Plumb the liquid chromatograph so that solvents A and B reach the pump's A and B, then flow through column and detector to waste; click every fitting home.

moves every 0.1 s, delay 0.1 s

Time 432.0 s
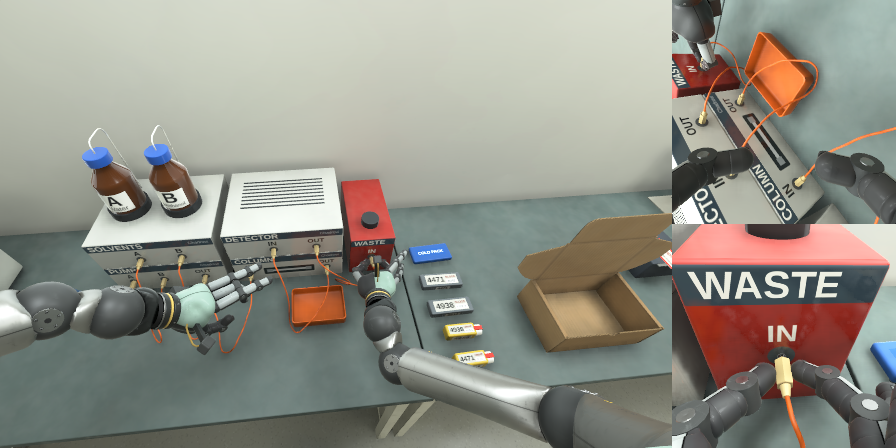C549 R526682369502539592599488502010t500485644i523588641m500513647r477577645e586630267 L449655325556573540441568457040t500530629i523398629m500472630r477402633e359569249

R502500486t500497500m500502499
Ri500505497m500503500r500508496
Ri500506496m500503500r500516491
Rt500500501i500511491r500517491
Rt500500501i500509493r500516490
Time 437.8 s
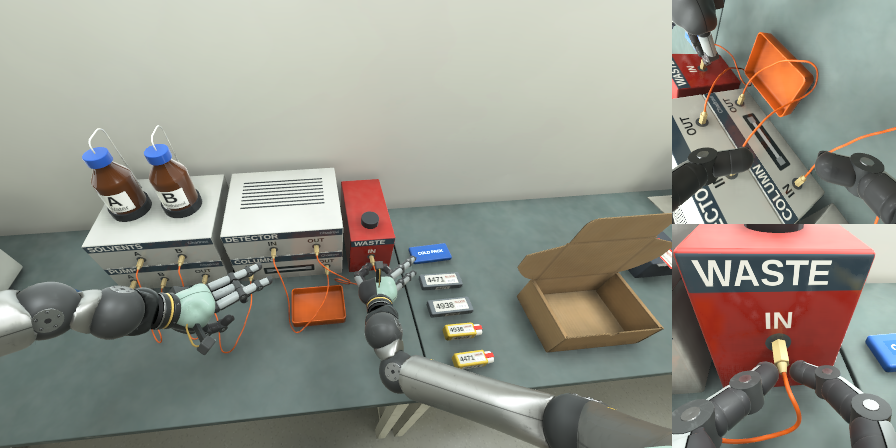C549 R526682367503538592599488502006t500487645i523602629m500511646r477603629e586631266 L449655325556573540441568457040t500530629i523398629m500472630r477402633e359569250

Rt500502500m500495500
Rt500499500m500495500
Rt500509496i500498502m500488494r500499501
Rt500518491i500495504m500476486r500496504
Rt500525487i500494505m500467478r500493506
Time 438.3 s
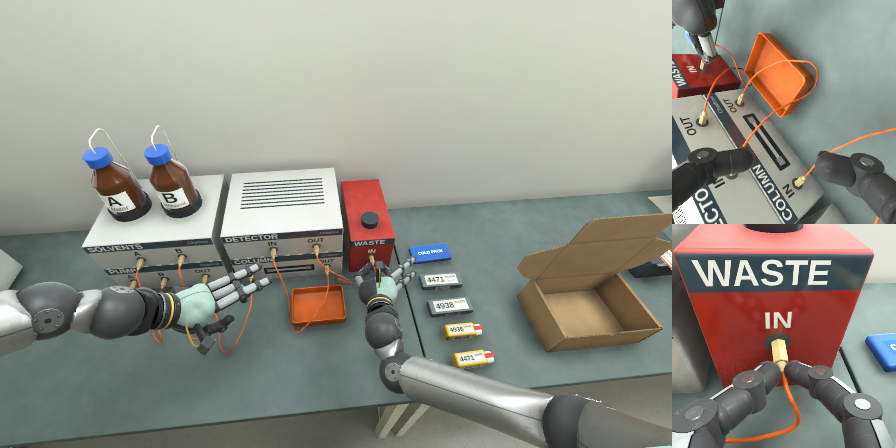C549 R526682367503538592599488502000t500489645i523601631m500507646r477602630e586631266 L449655325556573540441568457040t500530629i523398629m500472630r477402633e359569250

R500499501i500494505m500468479r500492506
R500499503t500521489i500494505m500471482r500493505
R500499505t500517491i500494505m500476486r500494505e499498507
R500498508t500519490i500493505m500473484r500493504
R500497510t500521489m500470481r500493504
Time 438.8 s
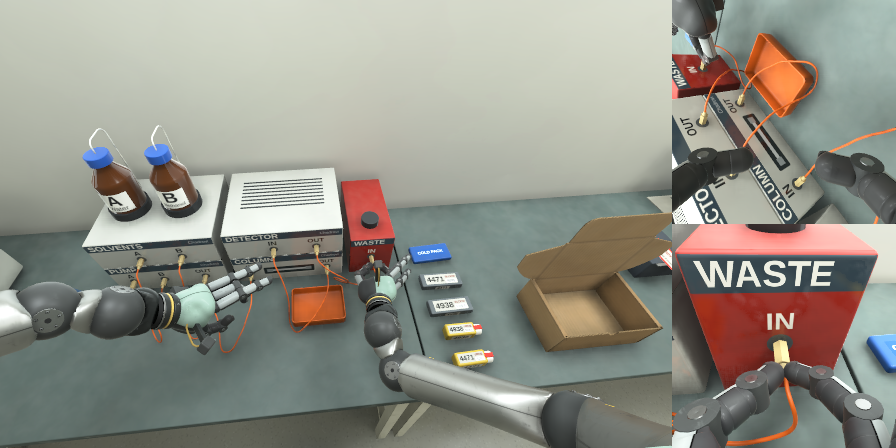C549 R525682368502538592599488502000t500491644i523593637m500507646r477592637e586631267 L449655325556573540441568457040t500530629i523398629m500472630r477402633e359569250

R500496512t500522488m500468480r500493504
R501496513i500497502r500493504
R501497513r500493504
Rr500494503
hold
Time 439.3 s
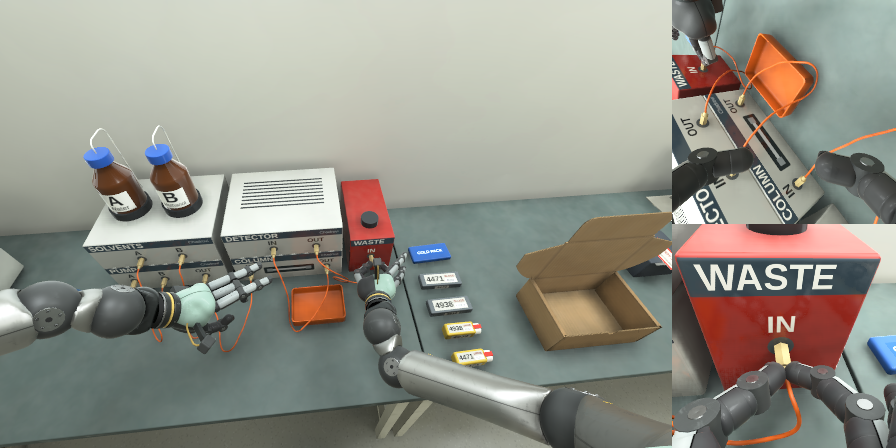C549 R525682370503539592599488502000t500492644i523588641m500508645r477582644e586631269 L449655326556573540441568457040t500530629i523398629m500472630r477402633e359570251

hold
R501498515
R501498517
R501497519
R501497520
R501496521
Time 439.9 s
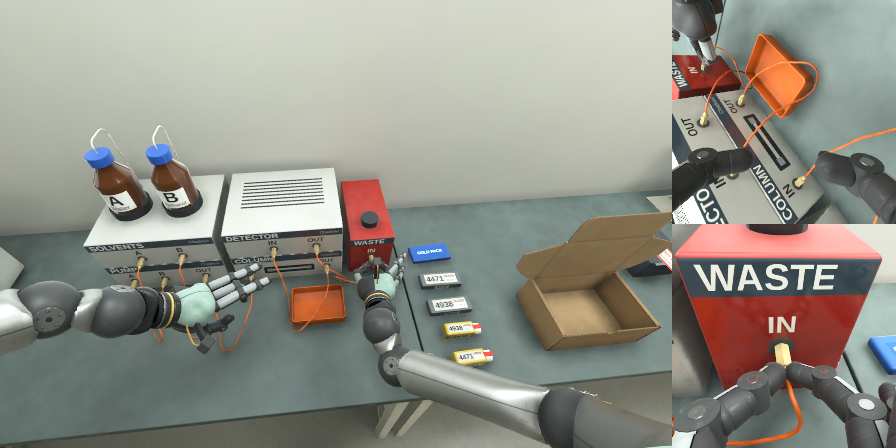C549 R525682371503539592599488502000t500493643i523587641m500508645r477579645e585631270 L449655326556573540441569457040t500530629i523398629m500472630r477402633e359570252

hold
hold
R502498514
R502499508
R502500503
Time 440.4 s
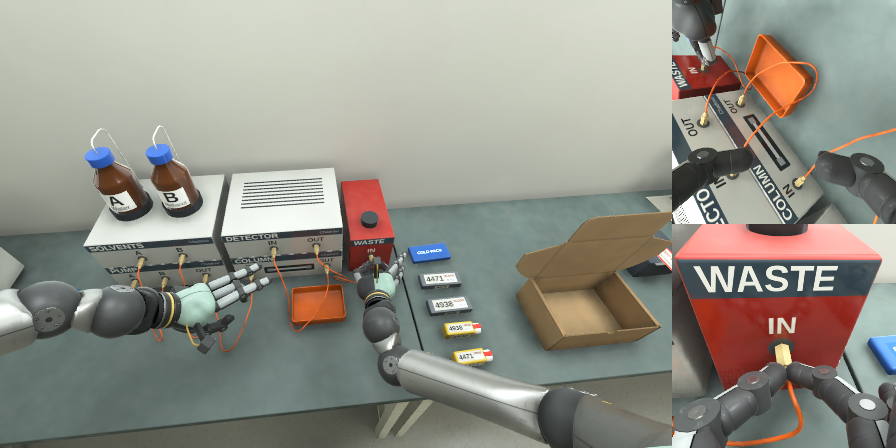C549 R525682371503539592599488502000t500493643i523587641m500509645r477579645e585631269 L449655326556573540441569457040t500530629i523398629m500472630r477402633e359570252

R503500499
R502500498
R502501499
hold
hold
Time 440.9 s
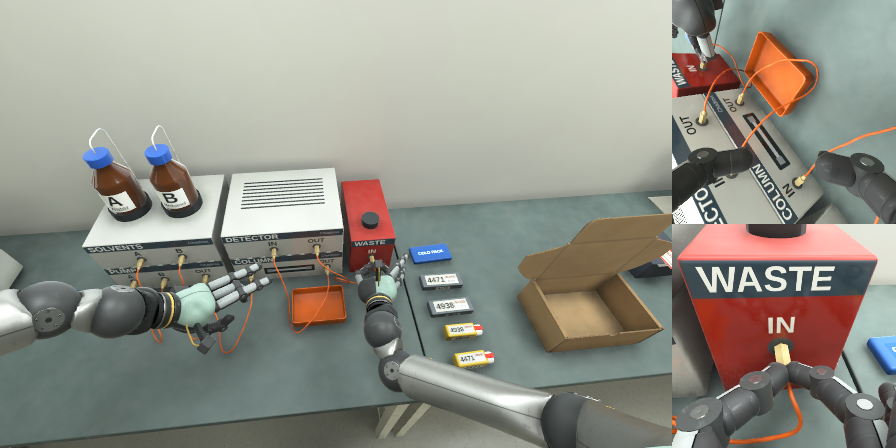C549 R526681368503538593599489502000t500495643i523587641m500508646r477579645e586631266 L449655325556573540441568457040t500530629i523398629m500472630r477402633e359569250

R502503499t500517491i500501499r500499500
R503503498t500511494i500504497m500476486r500505497
Rt500498500i500508494m500493496r500514492
R502504498t500489502i500510493m500506500r500519489
Rt500488502i500511492m500509500r500517489
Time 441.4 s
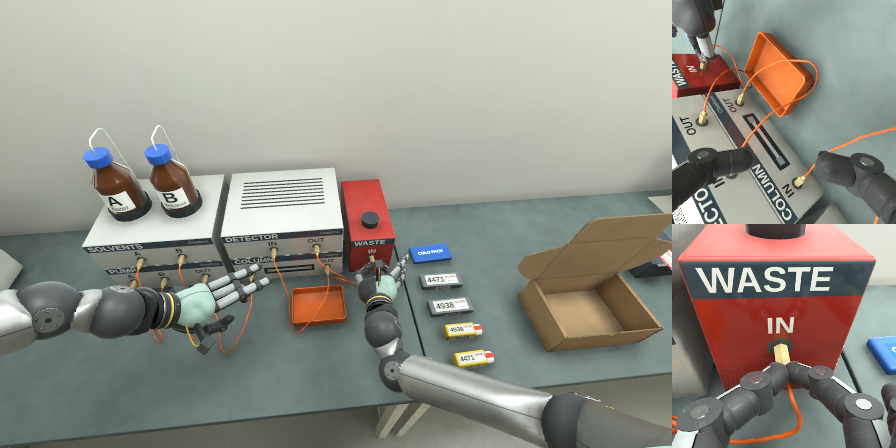C549 R526681368503538593599489502000t500493643i523592638m500507646r477587640e586631266 L449655325556573540441568457040t500530629i523398629m500472630r477402633e359569250

R502503498t500488502i500509492m500510501r500512491
Rt500493501m500506501
Rt500498501i500504497m500501501
Rt500501500i500502498
Ri500504496r500501499
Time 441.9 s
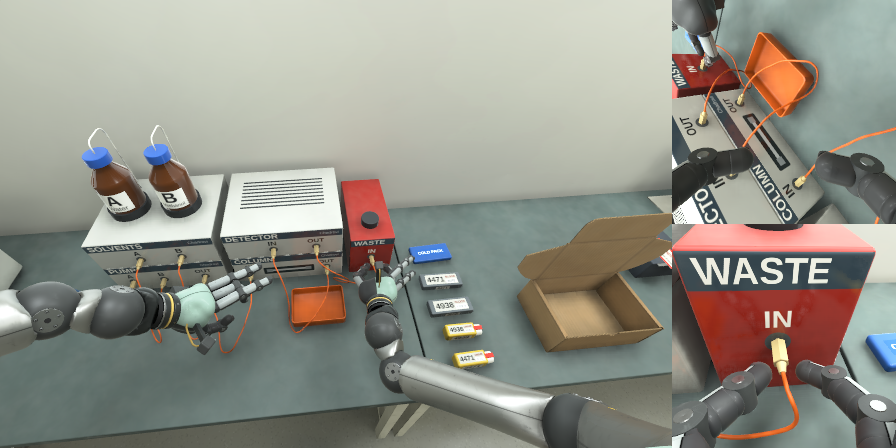C549 R526682367503538592599488502017t500482645i523599632m500516647r477602630e586631266 L449655325556573540441568457040t500530629i523398629m500472630r477402633e359569250

Rt500502500i500502498m500498500
Rt500505500m500495500
Rt500505500m500494500
Rt500506500m500494500
Rt500506500m500494500
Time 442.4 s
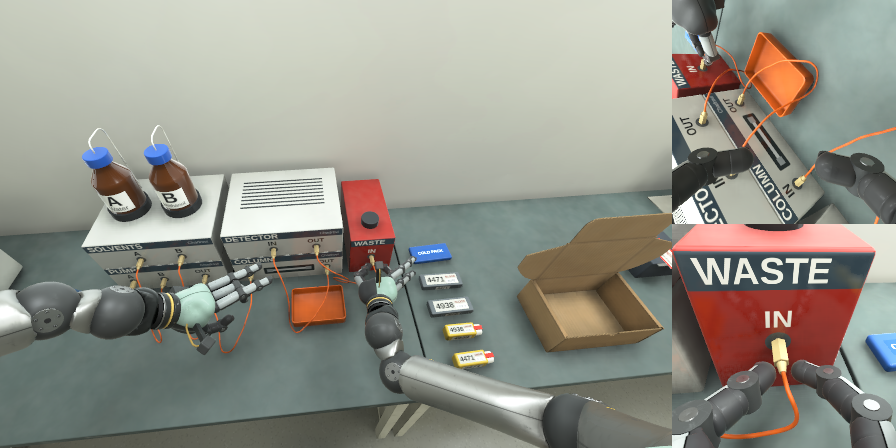C549 R526682367503538592599488502009t500486645i523603629m500512647r477601630e586631266 L449655325556573540441568457040t500530629i523398629m500472630r477402633e359569250

Rt500506500m500494500
Rt500505498i500499501m500492497r500501499
Rt500515493i500495505m500478488r500498501
Rt500523488i500494505m500467479r500495504
Rt500525487i500494505m500465477r500493505
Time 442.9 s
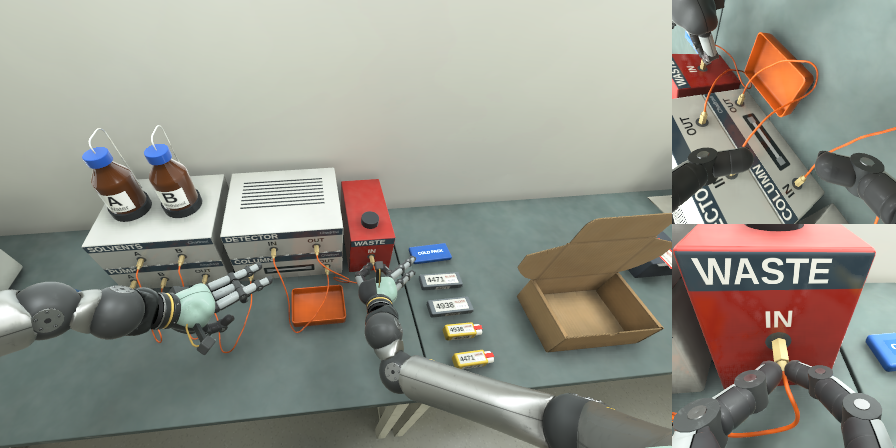C549 R526682367503538592599488502000t500490645i523601631m500508647r477599633e586631266 L449655325556573540441568457040t500530629i523398629m500472630r477402633e359569250

Rt500524487i500494505r500494504
Ri500494505r500497502
Ri500493505r500499501
hold
hold
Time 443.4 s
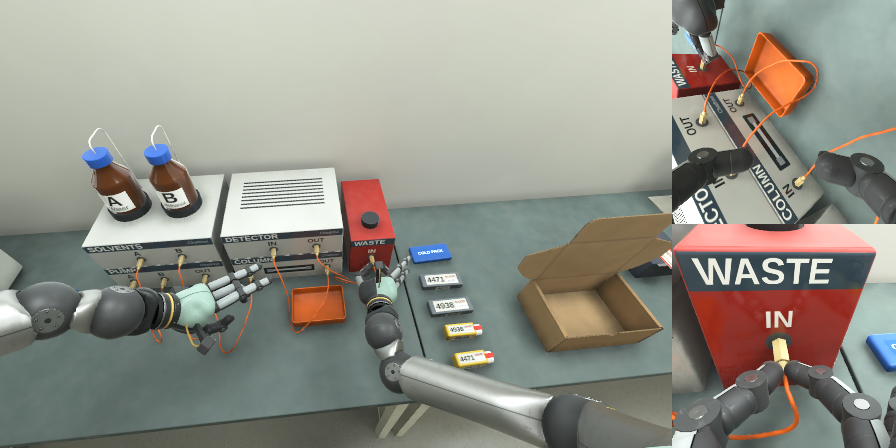C549 R526682367502538592599488502000t500491645i523591639m500508647r477588641e586631266 L449655325556573540441568457040t500530629i523398629m500472630r477402633e359569250

Ri500496503r500501499
Ri500495503
R502500500
Ri500499500r500498501
Ri500499500r500496502
Ri500498501
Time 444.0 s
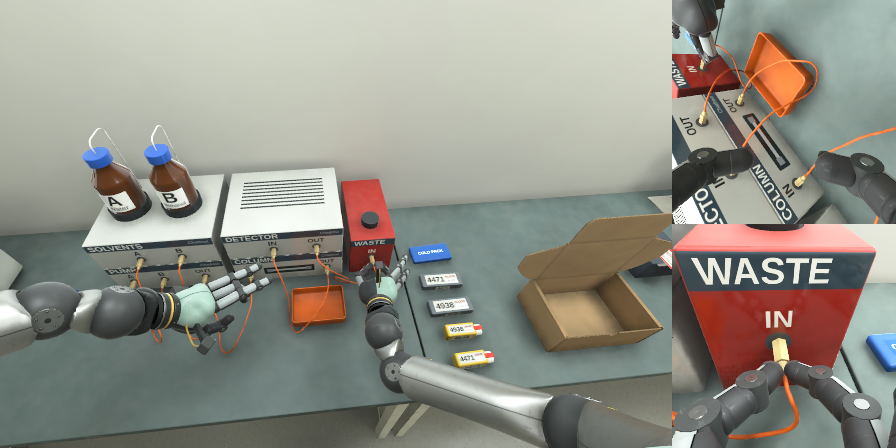C549 R526682368502538592599488502000t500491645i523585642m500507647r477588641e587631266 L449655325556573540441568457040t500530629i523398629m500472630r477402633e359569250

Ri500496502r500496502
Ri500496502r500496502
R501499502
R501499504i500497501r500496502e500498506
R501498507
R501498510
R501497512i500498501r500498501
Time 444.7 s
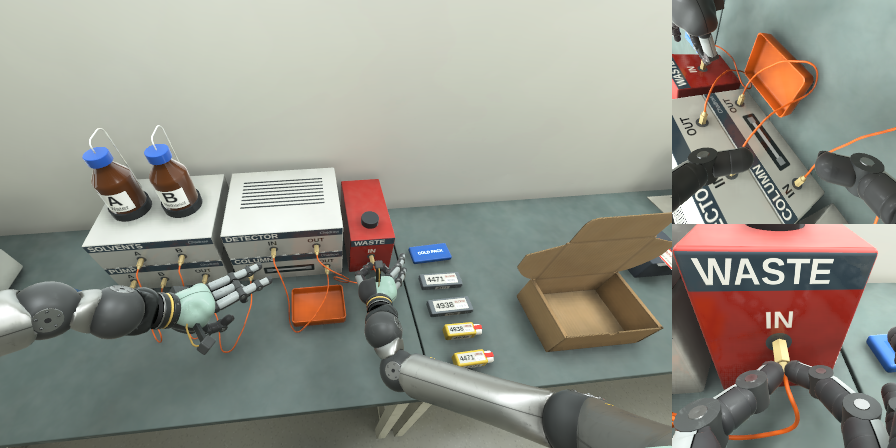C549 R526682369502539592599488502000t500491645i523579645m500508647r477580644e586631268 L449655325556573540441568457040t500530629i523398629m500472630r477402633e359569250

R501496514
R501496515
hold
hold
R501496516
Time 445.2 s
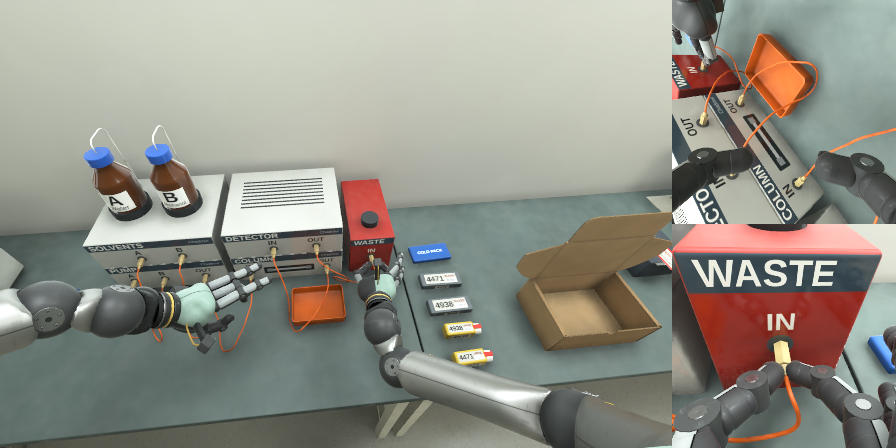C549 R525682370502539592599488503000t500491644i523577645m500509647r477579645e586631269 L449655326556573540441569457040t500530629i523398629m500472630r477402633e359570251

R501495519
R501494521
R501494523
R502495523
hold
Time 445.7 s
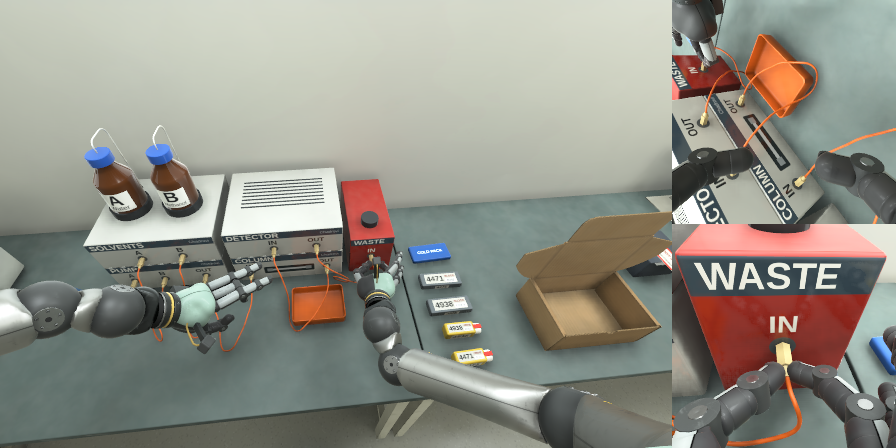C548 R525682371502540592599488503000t500492644i523577645m500509646r477579645e585631270 L449654326556573540441569457040t500530629i523398629m500472630r477402633e359570252

hold
R503496515
R504497507
R504499503
R503499500e502498501
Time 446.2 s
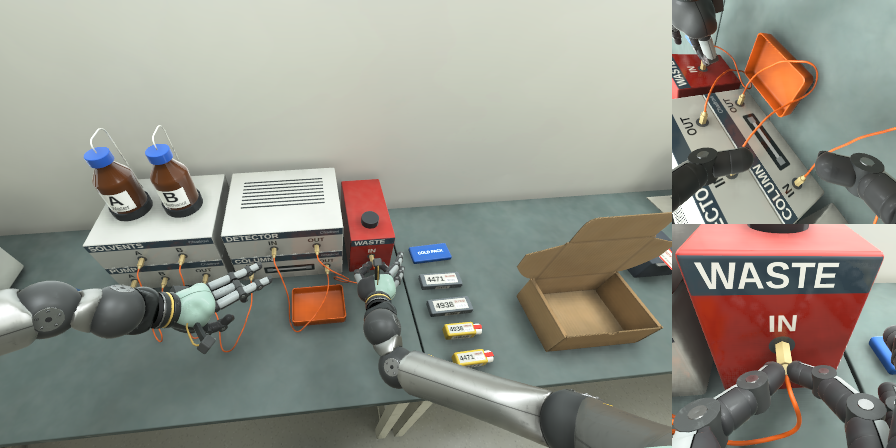C549 R525682369502539592599488502000t500492644i523577645m500509646r477579645e586631268 L449655326556573540441568457040t500530629i523398629m500472630r477402633e359570251

R503499499
hold
hold
hold
Rt500522488i500501500
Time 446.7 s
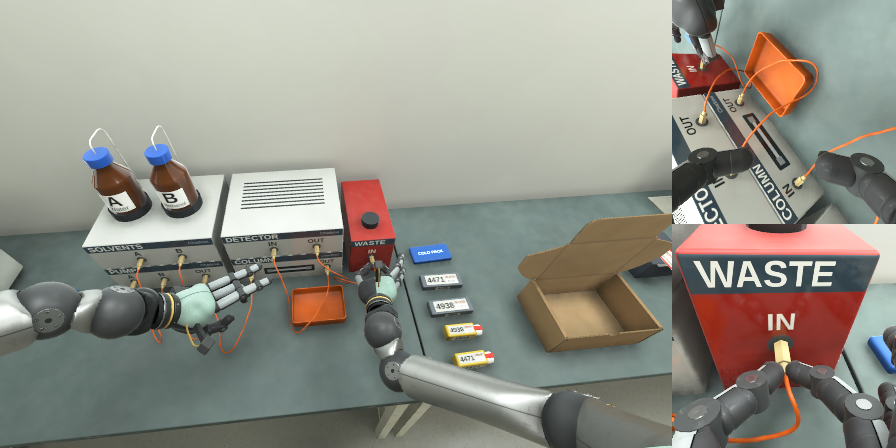C549 R526682368502538592599488502000t500491645i523577645m500508647r477579645e587631267 L449655325556573540441568457040t500530629i523398629m500472630r477402633e359569250

R502499499t500513492i500507497m500476486r500506497
Rt500495498i500517490m500499496r500516490
R502499498t500483500i500518489m500516500r500517489
R502497495t500481500i500514490m500520500r500513491
R502493490t500483501i500511491m500519502r500511492
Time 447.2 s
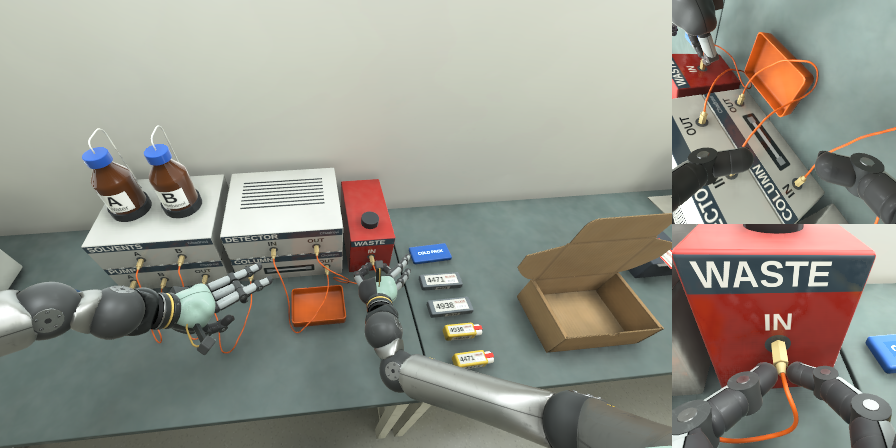C549 R526682367503538592599488502013t500483644i523594637m500514645r477593637e587631266 L449655325556573540441568457040t500530629i523398629m500472630r477402633e359569249

R502487484t500492501i500508494m500509501
R503483479m500502500r500506496
R505480474500498500500
R509479471499495499500t500501500e528490491
R517478468498490499500e546478492
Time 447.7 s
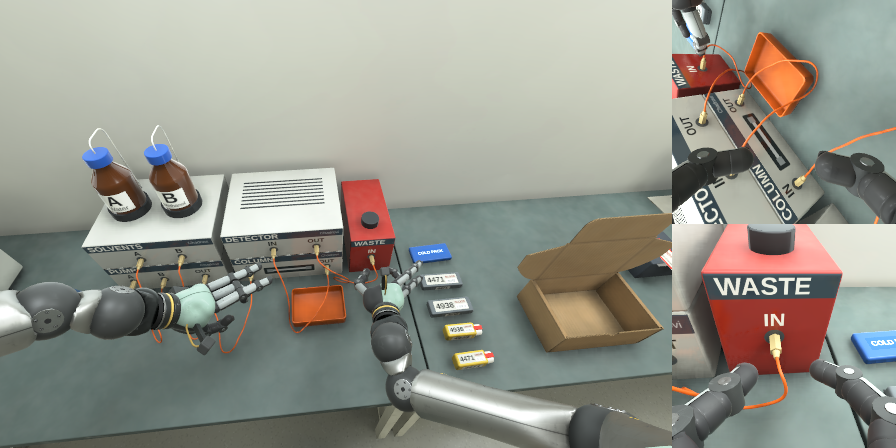C549 R528673356499539592599488506037t500472645i523602629m500526646r477602630e596628261 L449655325556573540441568457040t500530629i523398629m500472630r477402633e359569250

R525476465498486499500e562464489
R529477464498482498500
R528478466499481498500
R521484473500485500500
R514489482501490500500
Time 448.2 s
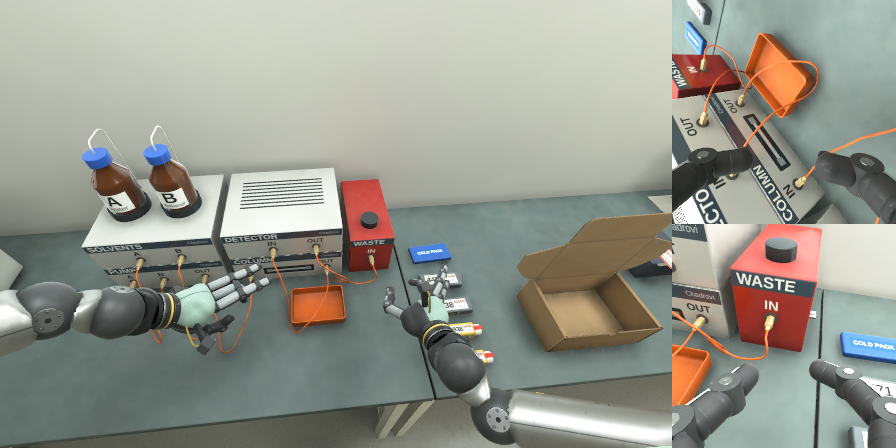C549 R540661338474542587593486534036t500472645i523602629m500526646r477602630e627604255 L449655325556573540441568457040t500530629i523398629m500472630r477402633e358569250

R506495491
R501498497500498500500
hold
hold
R501500499
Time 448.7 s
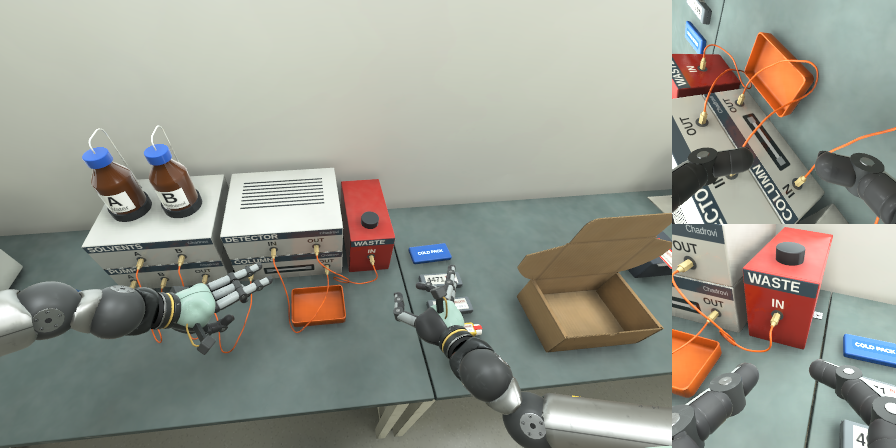C549 R542660336470542586591486539036t500472645i523602629m500526646r477602630e630600254 L449655325556573540441568457040t500530629i523398629m500472630r477402633e359569250

hold
hold
hold
hold
hold
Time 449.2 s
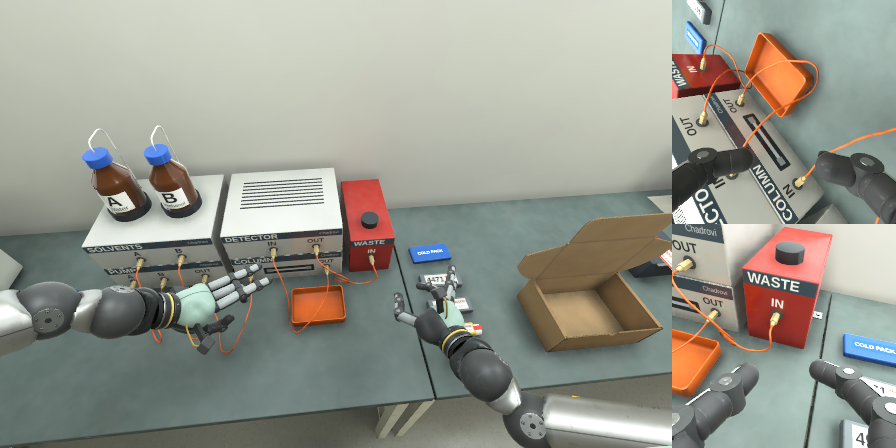C549 R542660336470542586591486539036t500472645i523602629m500526646r477602630e630600254 L449655325556573540441568457040t500530629i523398629m500472630r477402633e359569250

hold
hold
hold
hold
hold
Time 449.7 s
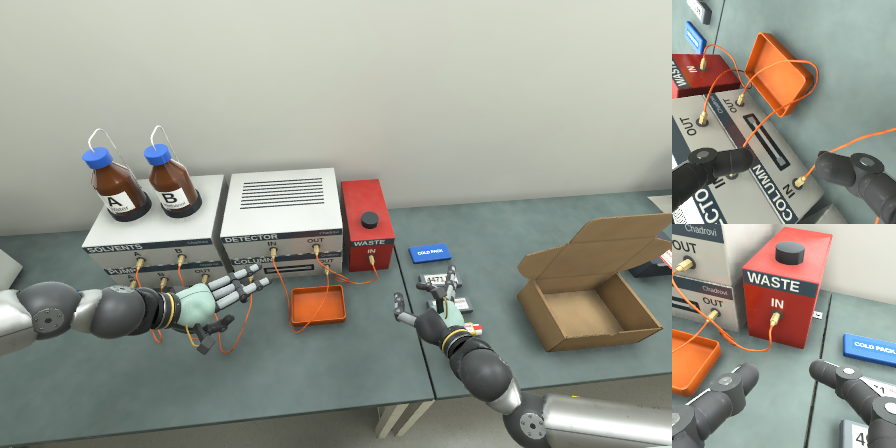C549 R542660336470542586591486539036t500472645i523602629m500526646r477602630e630600254 L449655325556573540441568457040t500530629i523398629m500472630r477402633e359569250

done
